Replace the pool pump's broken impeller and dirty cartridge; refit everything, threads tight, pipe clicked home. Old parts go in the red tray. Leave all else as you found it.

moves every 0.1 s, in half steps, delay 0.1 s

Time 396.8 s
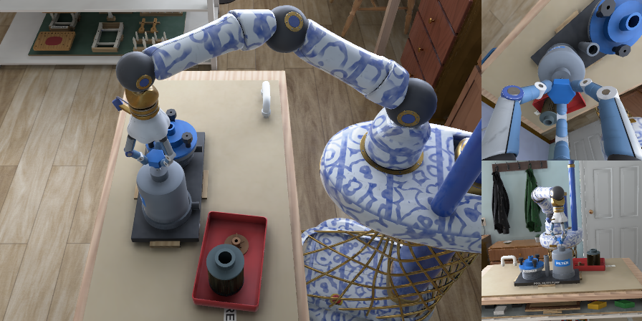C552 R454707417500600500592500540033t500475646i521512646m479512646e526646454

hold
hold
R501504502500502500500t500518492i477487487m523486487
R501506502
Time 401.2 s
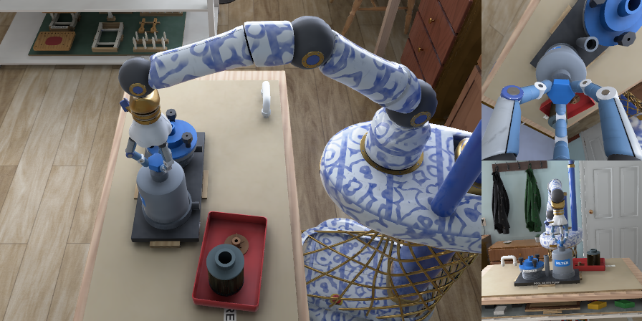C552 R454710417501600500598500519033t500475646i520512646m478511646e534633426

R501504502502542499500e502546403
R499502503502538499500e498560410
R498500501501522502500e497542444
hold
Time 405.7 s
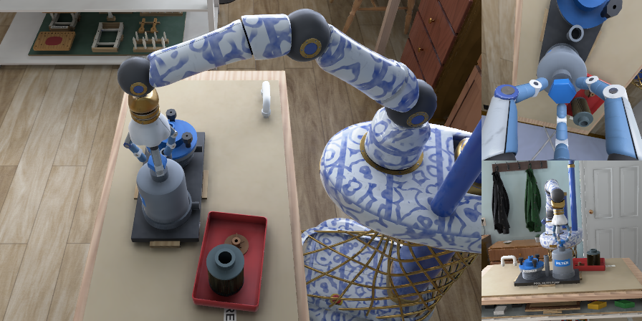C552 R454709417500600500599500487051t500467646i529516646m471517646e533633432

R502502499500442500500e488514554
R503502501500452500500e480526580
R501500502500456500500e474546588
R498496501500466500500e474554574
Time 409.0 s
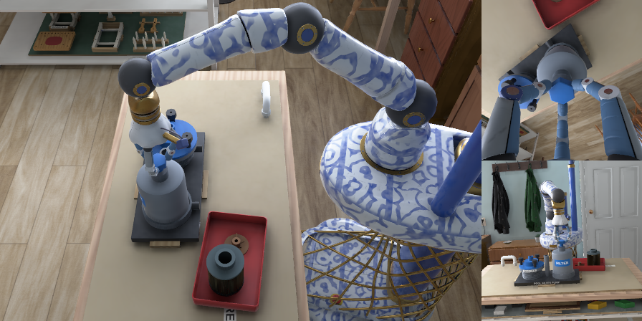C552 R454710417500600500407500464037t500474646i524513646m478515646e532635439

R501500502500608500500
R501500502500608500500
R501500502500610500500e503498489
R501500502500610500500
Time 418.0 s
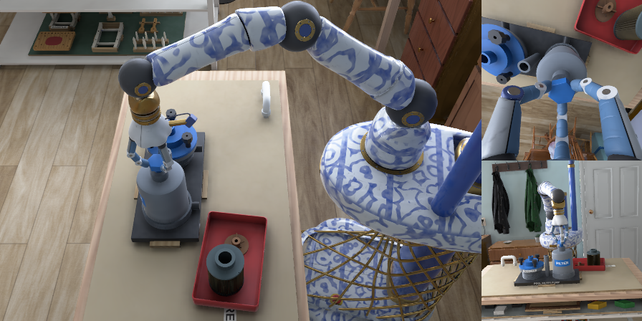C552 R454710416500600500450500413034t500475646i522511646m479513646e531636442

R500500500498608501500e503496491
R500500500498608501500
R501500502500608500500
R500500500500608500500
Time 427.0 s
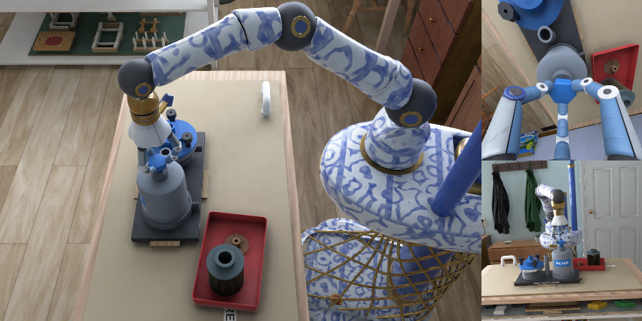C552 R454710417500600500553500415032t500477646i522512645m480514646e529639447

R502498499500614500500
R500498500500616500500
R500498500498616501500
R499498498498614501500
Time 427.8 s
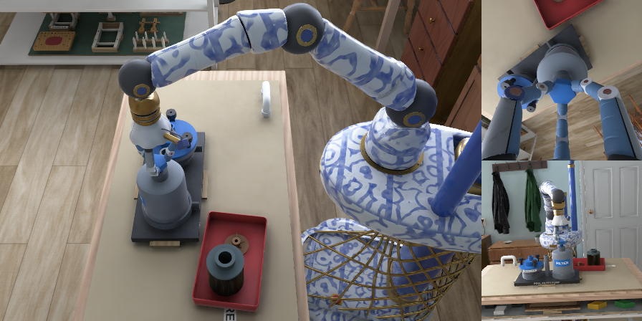C552 R454710417501600500404500473032t500477646i522512645m479513646e532635439

R498498501500614500500
R498498501500614500500
R498498501501612502500
R499498503501614502500e505494488
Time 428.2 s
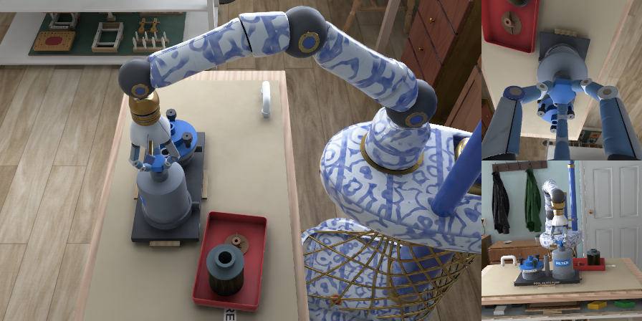C552 R454710416501600500412501547032t500477646i521512645m479513646e532634435

R499498503500614500500
R499498503500614500500
R499498503500614500500i462481472m535474470
R501498502500614500500
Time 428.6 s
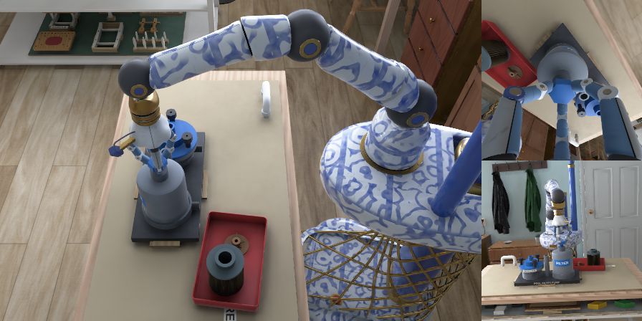C552 R454711416501600500491500600032t500477646i521512645m479513646e533633431

R501498502500612500500
R501498502500612500500
R501498502500614500500
R503500501502616499500
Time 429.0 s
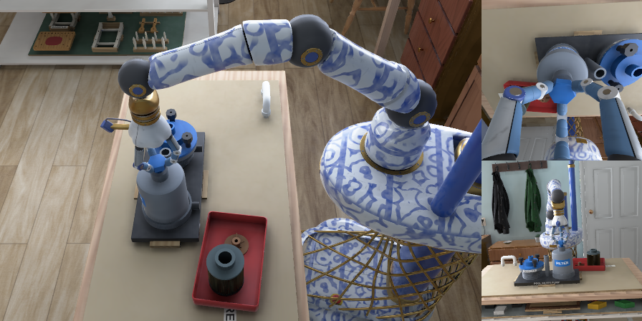C552 R454711417500600499562500579032t500477646i521512645m479513646e534633428

R503500501502610499500
R503500501499586498500
R503502501499560498500e502514449
R503502501499548498500e505530412
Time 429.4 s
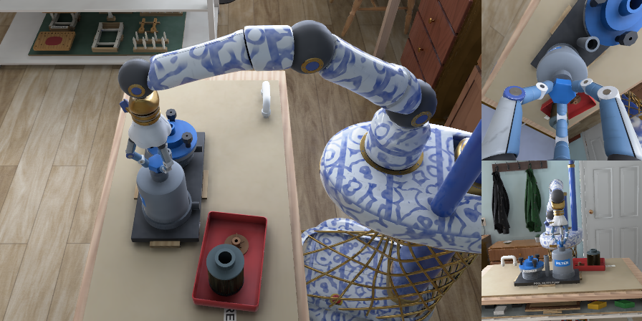C552 R454711417500600499598500517032t500477646i520512645m478512646e534634423

R504502499502542499500e501548407
R502500499502532499500e499556420
R501500497500516500500t500532481i464480473
hold
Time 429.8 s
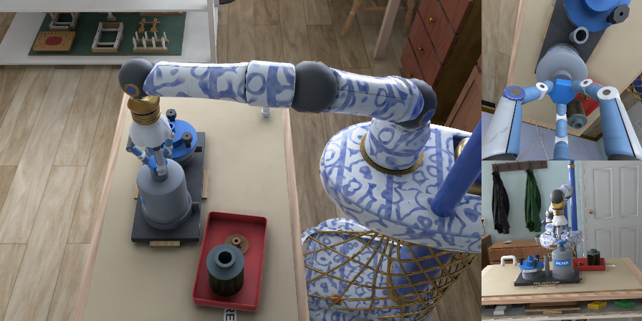C552 R454711417500600500599500489032t500477646i520513645m478512646e535642406

hold
R502500499t500530484i467481477m535477474
R502500499500496500500t500514494i483491492m517488491
Rt500499500i499500500m500500501
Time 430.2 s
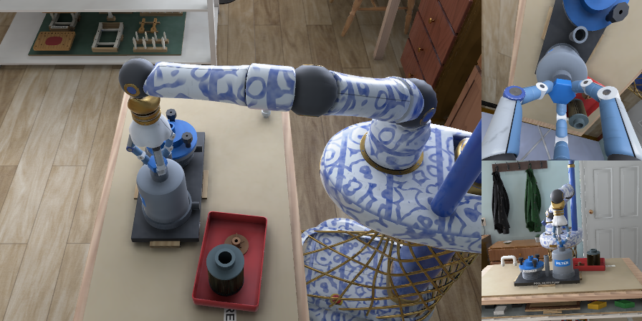C552 R454711417500600500599500489032t500477646i520513645m478512646e535643404

Ri501500500m499500500
R502500499t500499500i501501500m499501500
R502500499500496500500t500499499i501501499m499501499
R500498500500472500500t500497500i502502500m497502500e499504498
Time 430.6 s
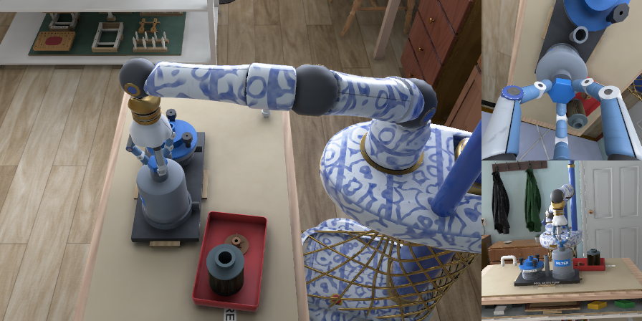C552 R454710417500600500600500490037t500474646i523513646m476513646e535643404

R500498500500442500500t500493500i506504501m494504500
R500500500502416499500t500492500i506503501m495503500
R500500500500398500500i505502501m497502500
R500500500500392500500t500498500
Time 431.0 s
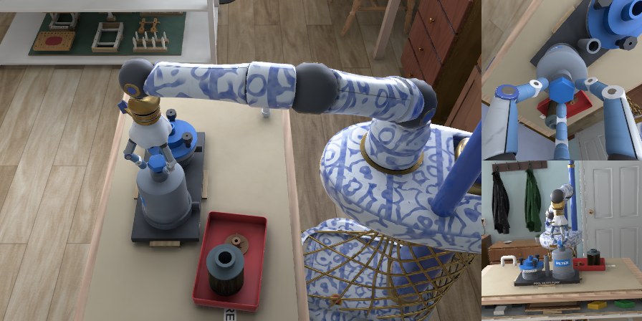C552 R454710417500600500592500539050t500466646i528517646m471516646e535643405

R501498502501392502500t500501500
R500498500501392502500
R500498500500392500500
R500498500500390500500
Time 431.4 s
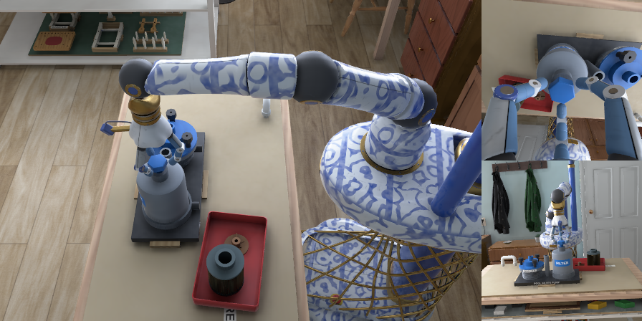C552 R454710417500600500533500594051t500466646i529517646m471516646e535639409

R500500500501392502500e501492510
R500498500501392502500
R500500500500392500500
R501500502500392500500
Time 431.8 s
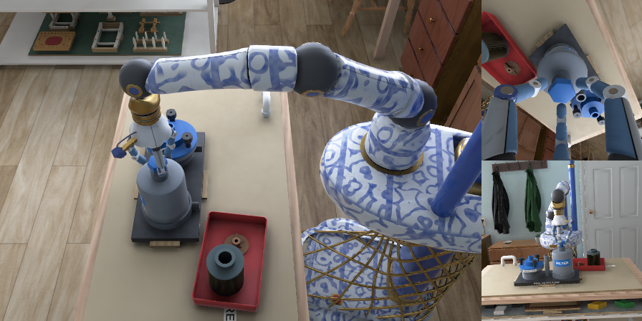C552 R454710417500600500452500587051t500466646i529517646m471516646e535637412

R500498500500392500500
R500498500500392500500
R500500500500392500500
R501500502500392500500e499494511
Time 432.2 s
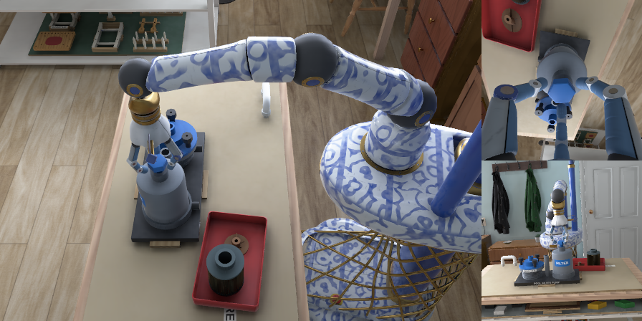C552 R454710417500600500403500523051t500466646i529517646m471516646e535636417

R501498502501392502500
R500498500501392502500
R500500500502392499500
R500500500502390499500
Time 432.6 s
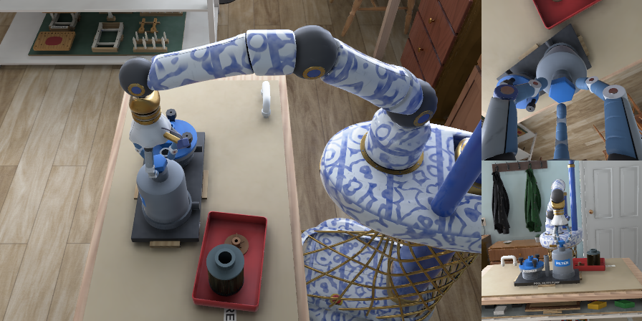C552 R454710417500600500423500436051t500466646i529517646m471516646e535634421

R500500500500390500500
R502498499500390500500
R500498500500392500500
R500500500500392500500
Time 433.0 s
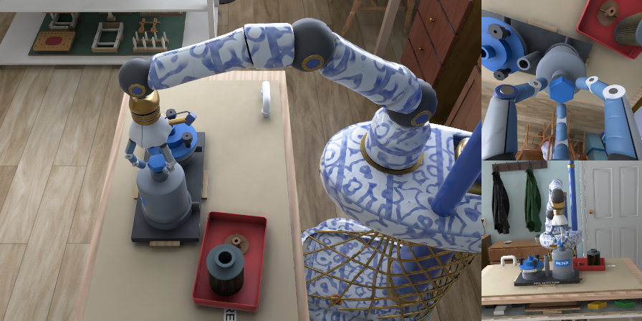C552 R454710417500600500486500401051t500466646i529517646m471516646e534633424

R500500500500390500500
R500498500501392502500e499500511
R500498500501390502500
R500500500500392500500
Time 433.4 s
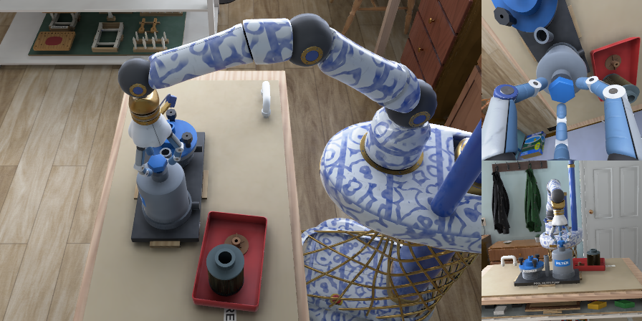C552 R454710416500600500572500431051t500466646i529517646m471516646e534633429

R501500502500396500500
R500500500500410500500
R502498499500422500500
R502500499500430500500e496502527
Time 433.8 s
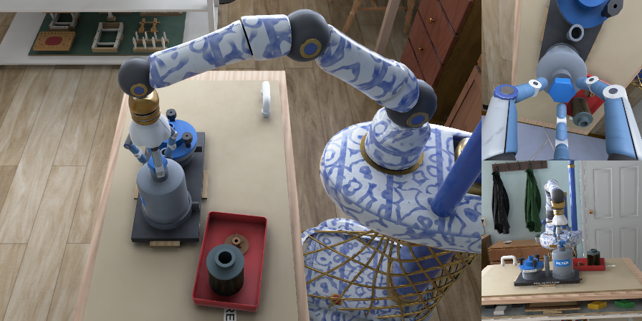C552 R454710417500600500599500487051t500466646i529517646m471516646e533634432

R502502499500440500500e487514557
R502504499500452500500e479532583
R501502502500458500500e473552591
R498494501500470500500e479548566
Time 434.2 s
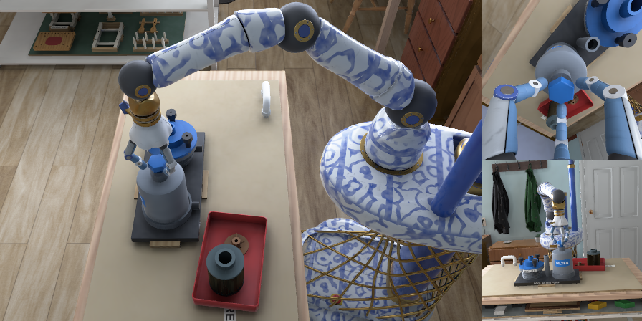C552 R455711416501600501595499530051t500466646i529517646m471516646e530637443

R496494501499486503500
R499498498
hold
hold
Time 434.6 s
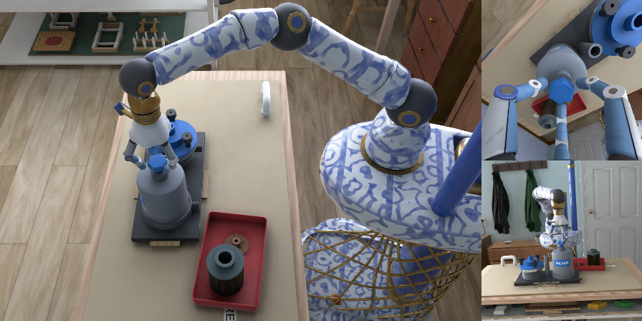C552 R454710417500600500592500540051t500466646i529517646m471516646e528643452

R501500497499502498500t500504500i496497500m504498500
hold
R500502500500502500500t500504500
Rt500504500i496498500m504498500
Rt500504500i496498500
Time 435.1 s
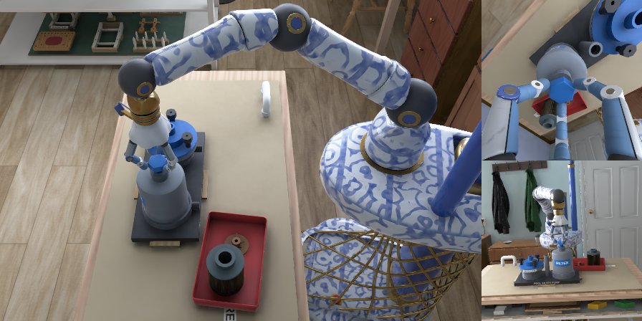C552 R454710417500600500592500539043t500470646i525514646m474515646e527643452

Rt500499500i496498500m504498500
R500498500500510500500t500506498i491495497m508495497
R500498500500524500500t500520492i476486487m524486488
R500500500500538500500t500532483i463479473m536479474
